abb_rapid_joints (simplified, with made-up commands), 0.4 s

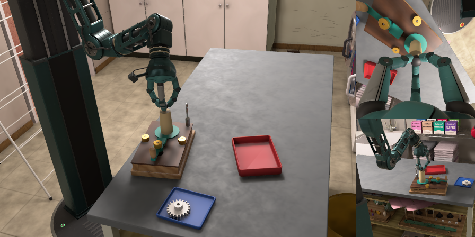R joints -15 11 105 -36 -95 -126, 464 35 162, 0 0 -100, -65 76 0, 15, tips 0 -15 151, 15 8 151, -14 8 151. Torso joints 822. Base. Camera 1242 -671 747, -61 60 -52, 73 68 -7
MoveAbsJ [-14.7,11.1,105.3,-35.6,-95.0,-126.2], v10, fine, tool0;
g_MoveTo 15.0;
Set_thumb [0.0,-14.8,150.5];
Set_index [14.5,8.4,151.4];
Set_middle [-13.7,7.9,150.7];
Set_torso [821.8];
Set_base [0.0,0.0,0.0];

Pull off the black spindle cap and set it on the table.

MoveAbsJ [-14.6,11.3,105.7,-35.5,-95.5,-126.7], v10, fine, tool0;
g_MoveTo 28.3;
Set_thumb [0.0,13.2,131.5];
Set_index [-23.5,-13.6,117.4];
Set_middle [22.3,-12.1,119.7];
